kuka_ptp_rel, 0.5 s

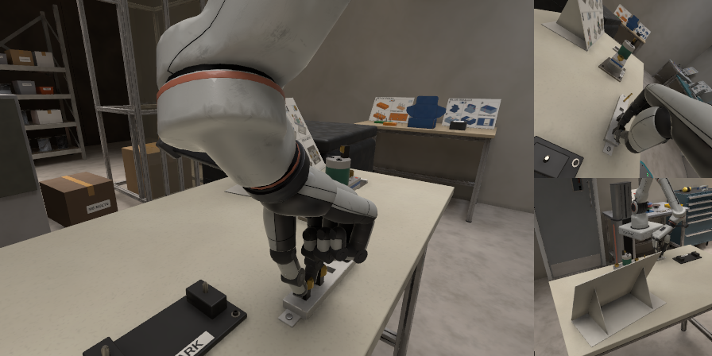R joints 11 24 116 -69 69 113, 494 -242 46, -2 -7 -100, -34 -94 7, 0, tips 21 53 176, 23 81 178, 9 62 93, -14 58 82, -30 58 74. Torso joints 538. Base. Camera 417 90 296, 36 -88 -30, -93 -38 0

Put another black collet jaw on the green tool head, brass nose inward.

PTP_REL {A1 0.07, A2 -2.97, A3 -0.45, A4 0.52, A5 2.73, A6 -3.91}
SET_middle({middle_x 0.1, middle_y 2.5, middle_z -2.0})
SET_ring({ring_x 0.2, ring_y 2.9, ring_z -1.4})
SET_little({little_x -0.6, little_y 0.9, little_z -2.1})
